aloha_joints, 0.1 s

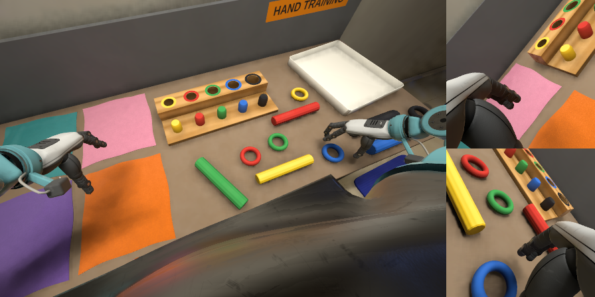R joints -46 38 53 118 86 -66 -47, 245 -487 856, 0 0 -100, 90 43 0, 87, tips 15 -5 124, 21 95 127, 4 99 125. L joints 46 57 -44 143 44 -88 52, 399 197 963, 0 0 -100, -97 26 0, 96, tips 15 12 123, 21 -106 124, 4 -106 125. Torso joints 301. Base. Head -22 61. Camera 131 -25 1338, 45 -18 -87, -38 -93 0
[0.804, 0.997, -0.763, 2.500, 0.763, -1.533, 0.915, 1.00, 0.015, 0.012, 0.123, 0.021, -0.106, 0.124, 0.004, -0.106, 0.125, -0.805, 0.655, 0.932, 2.053, 1.493, -1.148, -0.813, 0.91, 0.015, -0.005, 0.124, 0.021, 0.095, 0.127, 0.004, 0.099, 0.125, 0.301, 0.000, 0.000, 0.000, -0.388, 1.063]

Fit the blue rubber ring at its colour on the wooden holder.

[0.802, 0.998, -0.763, 2.500, 0.763, -1.532, 0.915, 1.00, 0.015, 0.012, 0.123, 0.021, -0.106, 0.124, 0.004, -0.106, 0.125, -0.779, 0.641, 0.864, 2.013, 1.464, -1.107, -0.852, 0.91, 0.015, -0.004, 0.124, 0.021, 0.102, 0.125, 0.004, 0.099, 0.125, 0.301, 0.000, 0.000, 0.000, -0.388, 1.063]
